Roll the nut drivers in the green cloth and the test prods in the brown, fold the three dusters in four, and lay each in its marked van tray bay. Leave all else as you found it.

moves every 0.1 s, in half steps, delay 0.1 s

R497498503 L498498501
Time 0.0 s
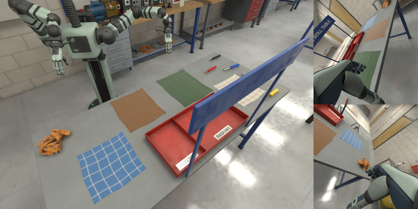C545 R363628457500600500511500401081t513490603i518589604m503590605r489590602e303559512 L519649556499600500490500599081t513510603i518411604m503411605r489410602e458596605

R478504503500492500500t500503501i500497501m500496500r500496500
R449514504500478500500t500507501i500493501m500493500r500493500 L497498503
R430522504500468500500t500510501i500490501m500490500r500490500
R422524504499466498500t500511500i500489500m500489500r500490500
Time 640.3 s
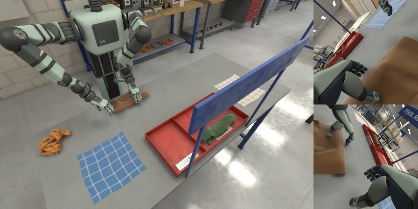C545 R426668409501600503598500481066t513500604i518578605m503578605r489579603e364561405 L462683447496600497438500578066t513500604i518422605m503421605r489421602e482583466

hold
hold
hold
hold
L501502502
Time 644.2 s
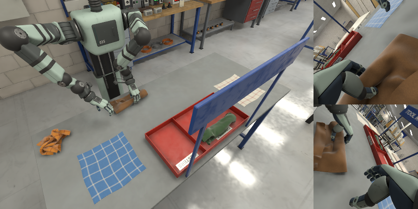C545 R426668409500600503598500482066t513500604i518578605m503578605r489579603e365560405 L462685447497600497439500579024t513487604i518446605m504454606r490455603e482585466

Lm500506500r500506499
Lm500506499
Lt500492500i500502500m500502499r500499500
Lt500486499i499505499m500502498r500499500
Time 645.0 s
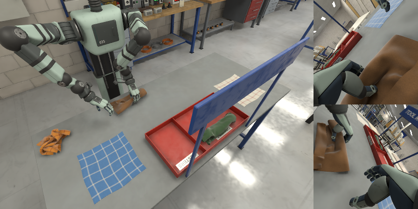C545 R426668409500600503598500482066t513500604i518578605m503578605r489579603e365560405 L462685447497600497439500579017t514484605i517451604m502456606r489458603e482585466

hold
Lt500482496i500506498r501502499
hold
Lm500508497r500502499
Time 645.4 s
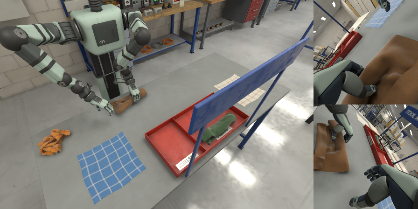C545 R426668409500600503598500482066t513500604i518578605m503578605r489579603e365560405 L462685447497600497439500579016t514483605i518452604m504457606r489459603e482585466

hold
hold
Lt500482496i500506498r501502500
hold
hold
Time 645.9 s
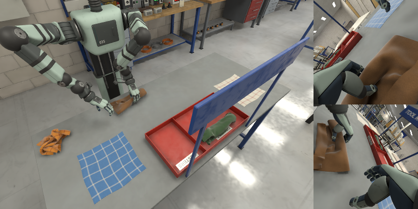C545 R426668409500600503598500482066t513500604i518578605m503578605r489579603e365560405 L462685447497600497439501579016t514483605i518452604m503458607r489460603e482585466

hold
Lr500502499
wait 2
L501494504
L503486503
L503480501499500503500t499484497i499505499
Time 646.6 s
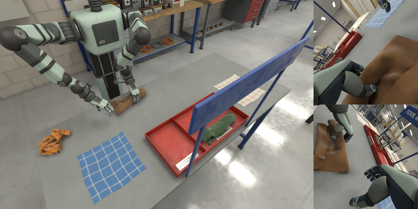C545 R426668409500600503598500482066t513500604i518578605m503578605r489579603e365560405 L462684447497600497439500579016t514483605i518452604m503458607r489460603e482585466

L500478500t499488498i499503500m501506497
L502478499
L503480501500498500500t499486498i500505499m501507497
L503482501t499485497
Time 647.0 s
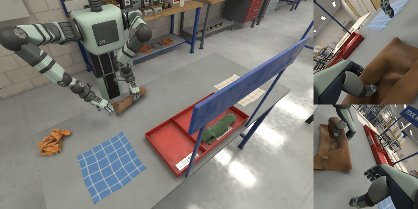C545 R426668409500600503598500482066t513500604i518578605m503578605r489579603e365560405 L463680446496600496439500579016t514484605i517451605m503458607r489460603e483581466

L500482500t499483497i500506498
L501488502t500481496i499507498m501508496
Lt500480495i499508497
hold
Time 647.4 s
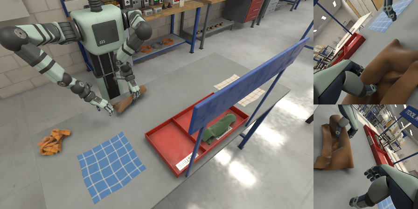C545 R426668409500600503598500482066t513500604i518578605m503578605r489579603e365560405 L463677446496600496438500578015t514483605i517452605m502458607r489460603e483578466

hold
hold
hold
Lt499481496
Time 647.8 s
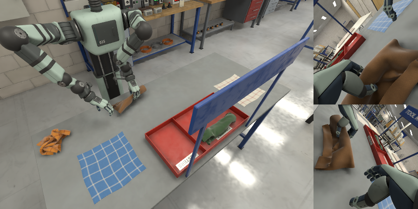C545 R426668409500600503598500482066t513500604i518578605m503578605r489579603e365560405 L463677446496600496438500578014t515482605i517452605m501458607r489460603e484578466

hold
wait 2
R501498497500496500500 L503484497496502501500
R500496494500492500500 L508468491490502503500
R499496492499492498500 L511462488489502504500
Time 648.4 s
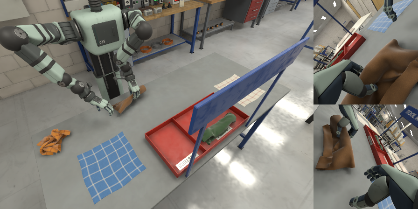C545 R426668408500600503599500483066t513500604i518578605m503578605r489579603e365560405 L463676445495600495438501579015t515482605i517452605m501458607r489460603e484577467

R499496492499492498500 L511462488489504504500
R498496492502492499500 L511464490490504503500
R499494492500492500500 L509466489490502503500e531478517
R500494494498494501500 L512470486492502501500
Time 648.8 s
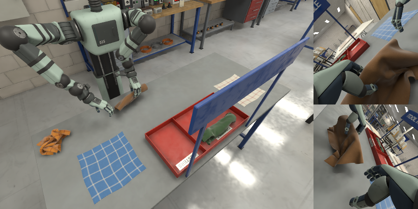C545 R426668406501600504599499489066t513500604i518578605m503578605r489579603e364560405 L465668442492599488440505580015t515482605i517452605m501458607r489460603e489570469

R501496496498494501500 L515476482494502500500
R500496494498492501500 L515478481493502498500
R500496494498492501500 L515478481495502497500
R500496494497492499500 L515476481495502497500
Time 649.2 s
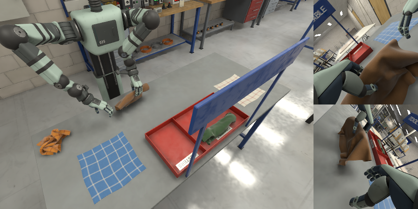C545 R426667404500600502600500495066t513500604i518578605m503578605r489579603e365559405 L469662437493598482442510581015t515482605i517452605m501458607r489460603e494566473

R501496496497494499500 L515476482495502497500
R501496496498494501500 L515478482495502497500
R501496496498492501500 L515478482493502498500
R501496496498492501500 L517478482493502498500
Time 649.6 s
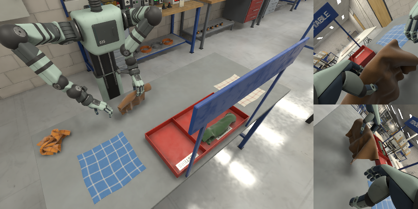C545 R426666402501600501600499500066t513500604i518578605m503578605r489579603e365559405 L472658433494598479443514581015t515482605i517452605m501458607r489460603e496563475

R501496496498494501500 L515480482
R501498497498496501500 L507486489497500499500
R500498500 L502494499
R499498503
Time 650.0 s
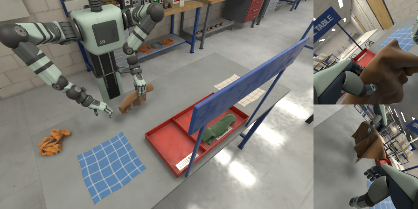C545 R426666401500600500600500505066t513500604i518578605m503578605r489579603e366558405 L475655428495597476444517581015t515482605i517452605m501458607r489460603e498560478

hold
hold
hold
hold
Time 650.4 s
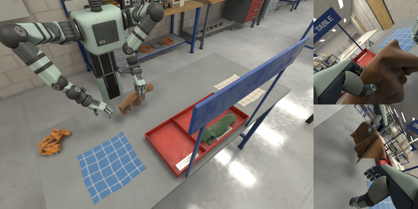C545 R426666401500600500600500505066t513500604i518578605m503578605r489579603e365558405 L475654429495597476444517581015t515482605i517452605m501458607r489460603e498560478

hold
hold
hold
hold
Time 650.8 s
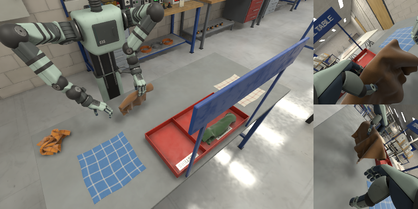C545 R426666401500600500600500505066t513500604i518578605m503578605r489579603e365558405 L475655429495597476444517581015t515482605i517452605m501458607r489460603e498560478

hold
L512498486497500499500
L525498467493500498500
L531496459492500496500
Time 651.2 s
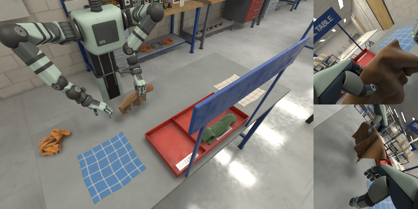C545 R426666401500600500600500505066t513500604i518578605m503578605r489579603e365558405 L476654427496597476444518581015t515482605i517452605m501458607r489460603e499560478

L531496459492498496500
L529496459491498497500
L526496464492500496500e512512505
L518504477495500497500
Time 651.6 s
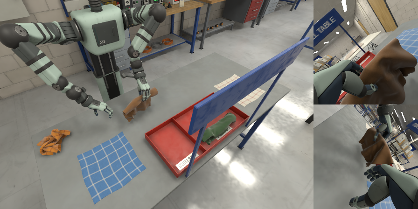C545 R426666401500600500600500505066t513500604i518578605m503578605r489579603e366558405 L482654417498595470444524579015t515482605i517452605m501458607r489460603e501562479

L508514491
L503518497
L503518497
L504518499
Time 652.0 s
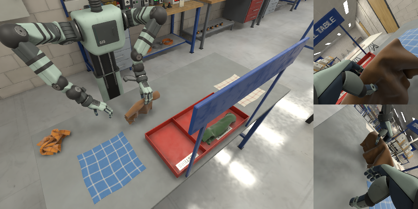C545 R426666401500600500600500505066t513500604i518578605m503578605r489579603e365558405 L485657413499595468444526579015t515482605i517452605m501458607r489460603e502565479

L503518501
L496516508
L490516516501500502500
L489514518
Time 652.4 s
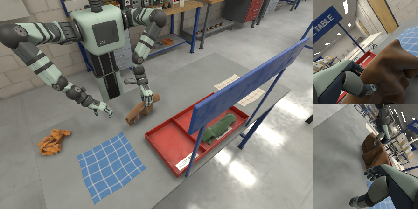C545 R426666401500600500600500505066t513500604i518578605m503578605r489579603e365558405 L485662413499595468444526579015t515482605i517452605m501458607r489460603e502569477

L489514518
L490516520
L490516520
L491514518503500501500
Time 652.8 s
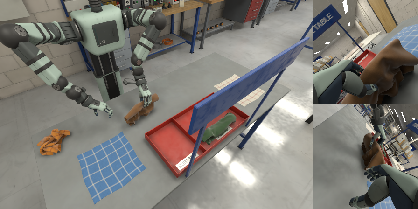C545 R426666401500600500600500505066t513500604i518578605m503578605r489579603e365558405 L483665416499595468444525579015t515482605i517452605m501458607r489460603e502571477

L489514518
L489514518503500501500
L489512518503500501500
L489510518503500501500
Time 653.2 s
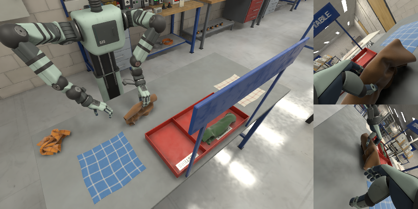C545 R426666401500600500600500505066t513500604i518578605m503578605r489579603e365558405 L480669420498595470444523579015t515482605i517452605m501458607r489460603e501574476

L489510518503500501500
L491510518504500501500
L491510518
L489510518503498501500
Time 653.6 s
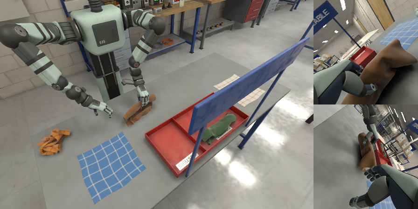C545 R426666401500600500600500505066t513500604i518578605m503578605r489579603e365558405 L478671424497596473444521580015t515482605i517452605m501458607r489460603e501576475

L488510516503498503500
L488510516505500503500
L489510518
L490510520504500501500
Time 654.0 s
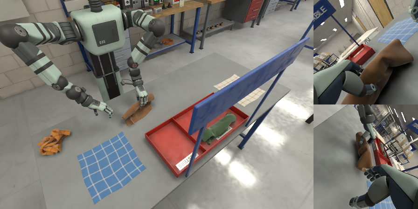C545 R426666401500600500600500505066t513500604i518578605m503578605r489579603e365558405 L476674426496597475443518580015t515482605i517452605m501458607r489460603e500578474

L490510520507500502500
L488510521507500502500
L486510521507500502500
L486510521507500502500
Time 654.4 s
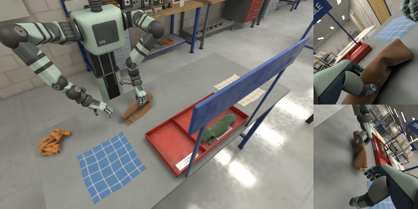C545 R426666401500600500600500505066t513500604i518578605m503578605r489579603e365558405 L474676430495598479443514581015t515482605i517452605m501458607r489460603e500580474

L488510521507500502500
L488510521507498502500
L488510521507498502500
L489508518507500502500
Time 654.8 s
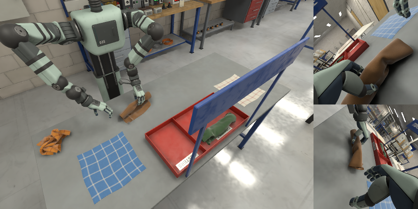C545 R426666401500600500600500505066t513500604i518578605m503578605r489579603e365558405 L470679435493599485442508581014t515482605i517452605m501458607r489460603e498583473

L488506516506500500500
L488506516506500500500
L490506516508500499500
L491506518508500499500
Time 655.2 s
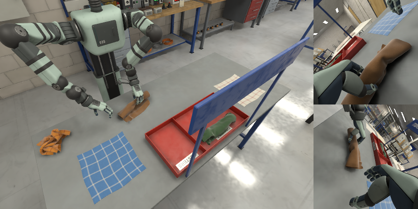C545 R426666401500600500600500505066t513500604i518578605m503578605r489579603e365558405 L468681438493599490442504581014t515482605i517452605m501458607r489460603e497584472

L490504516506500500500
L495502510
hold
hold
